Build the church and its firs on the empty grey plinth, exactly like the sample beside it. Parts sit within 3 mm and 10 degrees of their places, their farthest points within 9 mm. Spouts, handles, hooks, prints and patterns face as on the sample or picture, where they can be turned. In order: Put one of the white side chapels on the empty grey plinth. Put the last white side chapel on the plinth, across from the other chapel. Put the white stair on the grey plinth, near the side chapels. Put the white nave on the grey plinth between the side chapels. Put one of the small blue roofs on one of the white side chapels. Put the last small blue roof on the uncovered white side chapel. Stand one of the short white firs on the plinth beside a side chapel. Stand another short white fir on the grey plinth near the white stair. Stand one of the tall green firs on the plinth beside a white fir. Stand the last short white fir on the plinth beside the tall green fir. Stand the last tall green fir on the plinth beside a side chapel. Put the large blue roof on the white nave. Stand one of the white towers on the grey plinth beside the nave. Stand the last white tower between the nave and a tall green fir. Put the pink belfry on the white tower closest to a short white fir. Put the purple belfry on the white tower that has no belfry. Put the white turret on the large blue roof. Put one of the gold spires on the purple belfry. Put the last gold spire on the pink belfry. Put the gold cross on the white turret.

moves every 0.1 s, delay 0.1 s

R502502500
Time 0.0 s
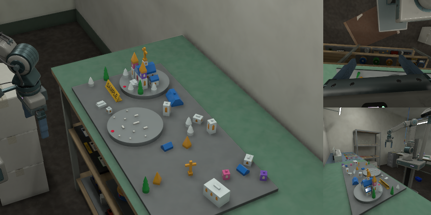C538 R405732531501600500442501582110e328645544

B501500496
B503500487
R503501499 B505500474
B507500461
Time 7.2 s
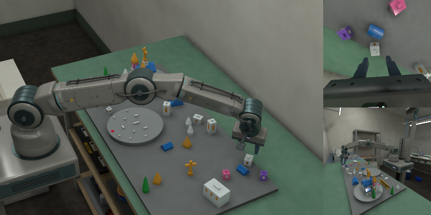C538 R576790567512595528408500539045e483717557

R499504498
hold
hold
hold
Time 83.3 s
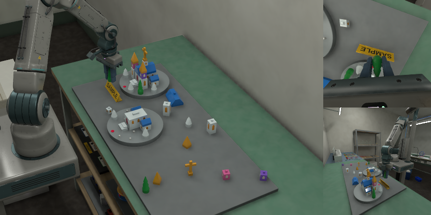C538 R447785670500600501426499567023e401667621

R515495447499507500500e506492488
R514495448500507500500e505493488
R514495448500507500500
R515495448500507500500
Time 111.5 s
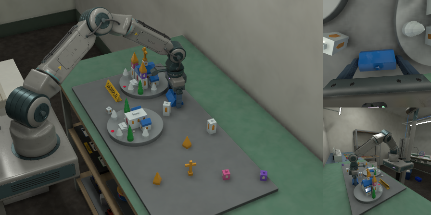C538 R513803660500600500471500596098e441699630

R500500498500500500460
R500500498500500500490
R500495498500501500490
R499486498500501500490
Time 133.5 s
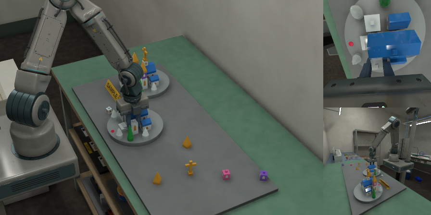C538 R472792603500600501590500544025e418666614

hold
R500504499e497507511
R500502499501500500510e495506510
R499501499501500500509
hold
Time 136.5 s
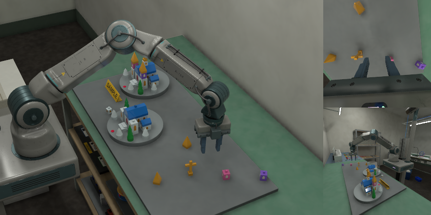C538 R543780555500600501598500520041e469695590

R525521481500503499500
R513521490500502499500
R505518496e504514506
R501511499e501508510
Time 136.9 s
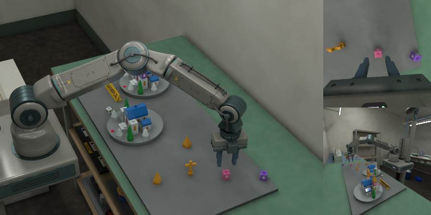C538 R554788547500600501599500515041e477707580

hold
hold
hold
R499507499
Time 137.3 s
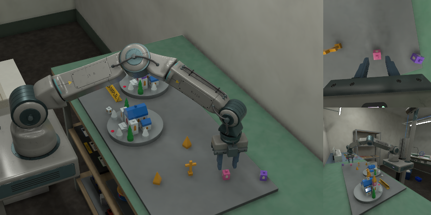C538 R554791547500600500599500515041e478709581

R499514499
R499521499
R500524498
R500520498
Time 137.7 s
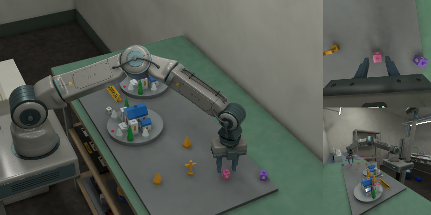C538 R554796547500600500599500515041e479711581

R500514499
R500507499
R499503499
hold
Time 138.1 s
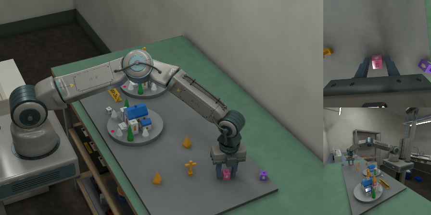C538 R554802547500600500599500515041e480714580

hold
R500501499501500500460
hold
R499501498500500500500
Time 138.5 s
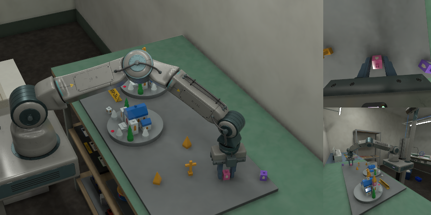C538 R554802547500600501599499515022e480714580

R499501499
R500499499
R500491499
R497481500
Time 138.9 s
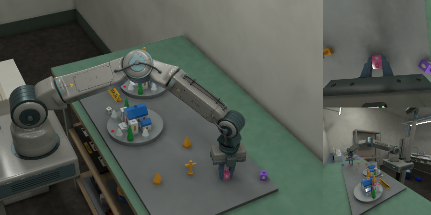C538 R554801547500600501599500515022e480714580

R489472507500498500500
R480469515500497500500e481471529
R471472523500497500500e475468537
R463478529500497500500e470466540
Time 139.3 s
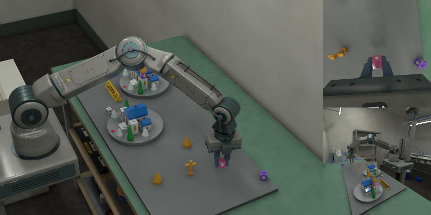C538 R548789552501600501598499518022e475704585

R459484531500496501500e466467539
R458488532500496501500e464471536
R459491533500496501500e462474534
R458491533500496500500e461475531
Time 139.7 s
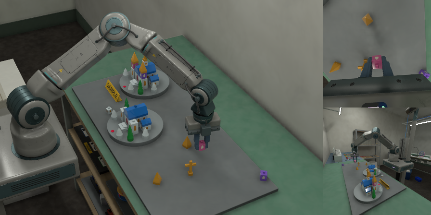C538 R531783566501600501597499524022e462690599

R458491533500496500500
R458491533500496501500
R458491533500497501500
R458491533500497501500
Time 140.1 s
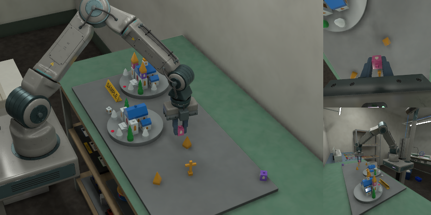C538 R513779581501600500596499529022e445678608

R458491533500496500500e455484519
R458491532500496500500e455486517
R458491532500496500500e455487513
R458491533500496501500e455488509
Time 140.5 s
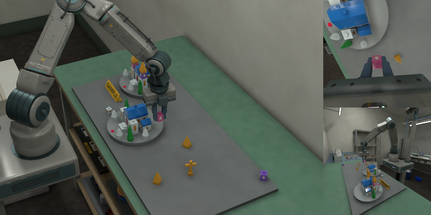C538 R495775596501600500594499534022e426668613

R459492533500496501500e456490507
R459493533501497500500e457492506
R458496533501497500500
R459501532500496500500
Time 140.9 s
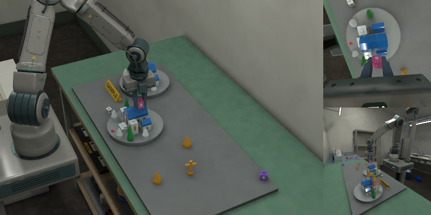C538 R477771611500600501592499539022e407661612

R466510526500496501500
R475518519500497501500
R486521510
R495518504
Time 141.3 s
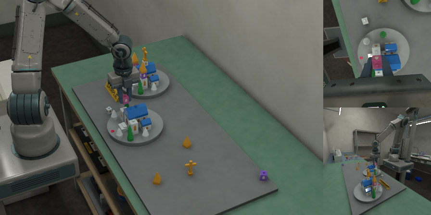C538 R463776621499600500590501544022e397660613

R499511499
hold
hold
hold
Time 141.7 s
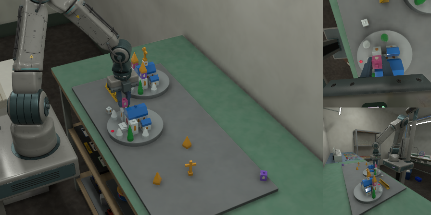C538 R463780622499600500590501544022e398662615

R499503499501500500500
R499507499502500500500
R500508499
R500507498
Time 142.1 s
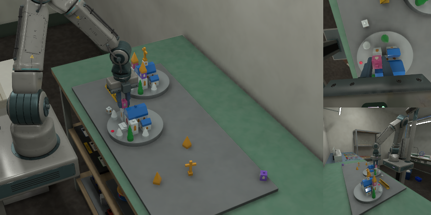C538 R463782622499600502590500544022e399662615

R500507499
R500508498
R500508498
R499508498
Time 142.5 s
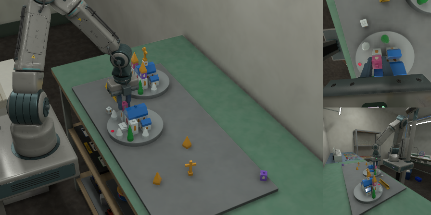C538 R463784622499600502590500544022e401663616

R499507499
hold
hold
R499504499
R499502499501500501510
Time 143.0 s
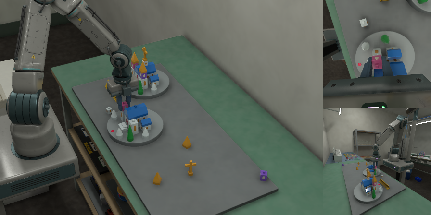C538 R463785622499600502590500544022e401663617

R499501499501500501508
hold
hold
hold
hold
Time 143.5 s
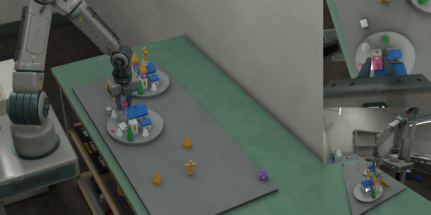C538 R463785622498600502590500544030e402663617

R500491498
R500481498e486500502
R502475496500498499500
R508474493499497499500
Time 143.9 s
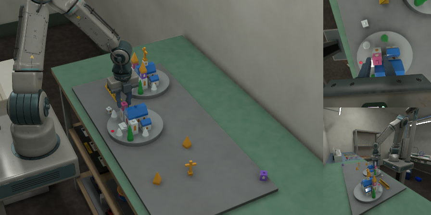C538 R463779622499600502590500544030e399661615

R520479486498495499500
R532487478498492499500
R540495472497491499500
R544501470497491498511
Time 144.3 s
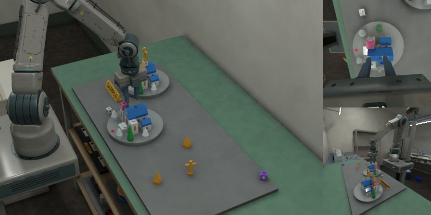C538 R473771615500600500585500552030e401659611

R545504470497490498500
R545505469497490498500
R546505469498490497500e535519509
R545505470498490497500
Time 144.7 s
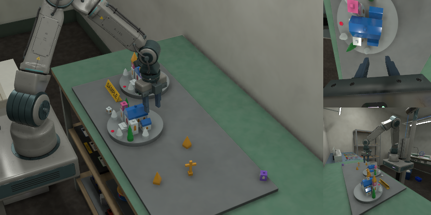C538 R493773603504600495577500564041e416664612

R545505470498490497500
R545505470498490497500
R546505469498490497500
R545505470498490497500
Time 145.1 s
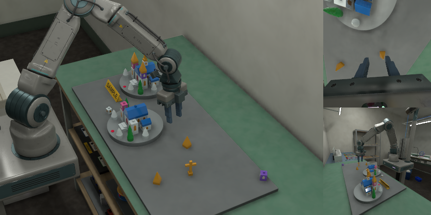C538 R513774590509599493566499575041e432670610

R545504470498490497500
R545504470498490496500
R545505470498490496500e531523492
R545505471498490497500e531525490
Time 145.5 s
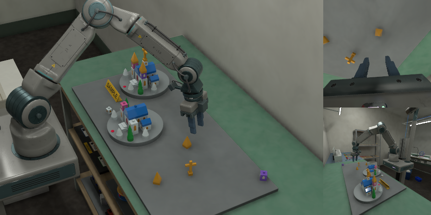C538 R533776578514599492554499584041e448677603

R546505471499490497500e530525486
R546505470499490496500
R545505470499490496500
R545504471499490496500
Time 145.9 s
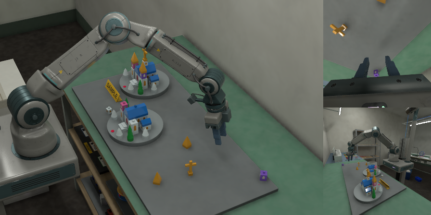C538 R553777566520598492541499591041e462686594

R546504471499490496500
R545505471499490496500
R545508472499490496500
R543512473499490496500
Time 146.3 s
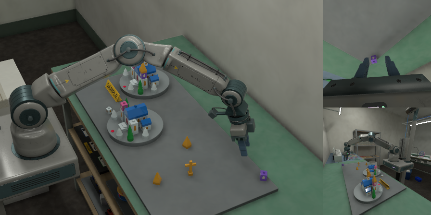C538 R573779554526596493527499596041e474699580

R535518478500491496500
R525522484500493497500
R513520492500496498500
R504518497
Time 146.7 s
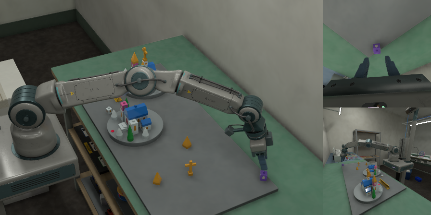C538 R586786545530595496515500599041e483717564

R500510500
hold
hold
hold
R500501499
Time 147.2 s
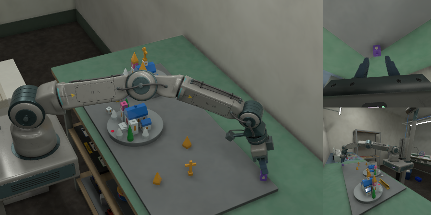C538 R587790545531595496515499599041e484721563

R500502499
R499507498500499500500
R499513498
R499520499
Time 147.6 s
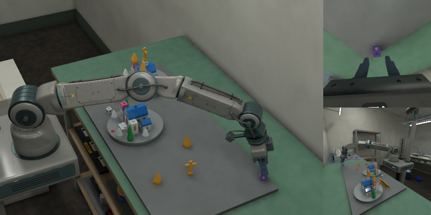C538 R587791545531595496514500599041e484721563

R500524499
R500520499
R499514499
R499507499
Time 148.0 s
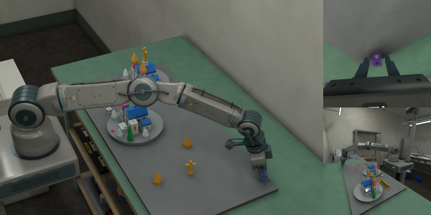C538 R587800545531595496514500599041e484726563

hold
hold
R499501498
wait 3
R499501499
hold
hold
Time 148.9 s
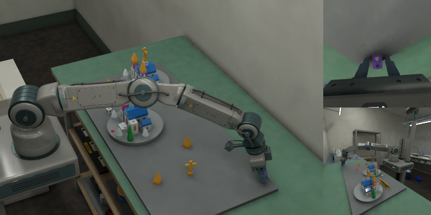C538 R587801545531595496514500599041e485727563

R499501499500500500460
hold
hold
hold
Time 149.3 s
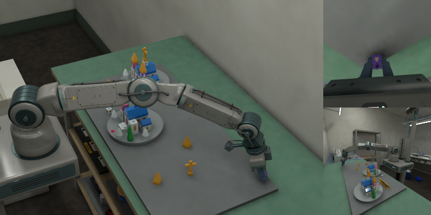C538 R587801545531595496514500599022e485727563

R499499499
R499491499
R497482500
R488477505500504500500e493472527
R476477510500507500500e487458540
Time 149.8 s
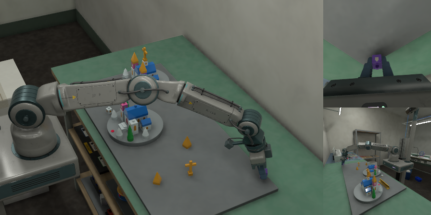C538 R587797545531595496514500599022e484724564

R465479517500509500500e480451547
R457484520500511500500e475453548
R453489521500512501500e472459547
R452491521500511501500e470465545
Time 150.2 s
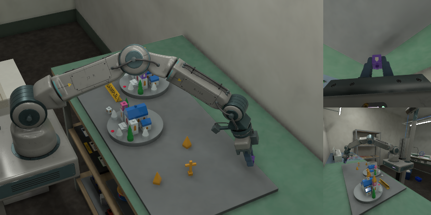C538 R573788553531595492527499596022e476703579

R452492522500511501500
R452493522500512501500
R452493522500512501500
R453493522500511501500
